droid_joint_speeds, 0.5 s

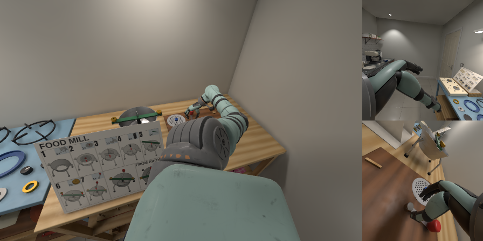R joints -38 49 54 61 126 -93 -54, 40 -714 67, 0 1 -100, 99 15 0, 41, tips 13 13 104, 18 66 106, 4 66 105. L joints 29 123 18 133 -122 70 -72, 388 249 586, 70 -47 -54, -67 -69 -27, 81, tips 13 10 103, 18 -89 104, 3 -89 105. Torso joints 354. Base. Head -80 43. Camera 19 -82 630, 11 -72 -69, -98 -17 3

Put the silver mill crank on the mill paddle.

[0.20, 0.05, -0.12, -0.38, 0.04, -0.12, -0.11, 0.50, 0.000, 0.000, 0.000, 0.000, 0.000, 0.000, 0.000, 0.000, 0.000, 0.00, 0.00, 0.00, 0.00, 0.00, 0.00, 0.00, 0.00, 0.000, 0.000, 0.000, 0.000, 0.000, 0.000, 0.000, 0.000, 0.000, 0.000, 0.000, 0.000, 0.000, 0.00, 0.00]
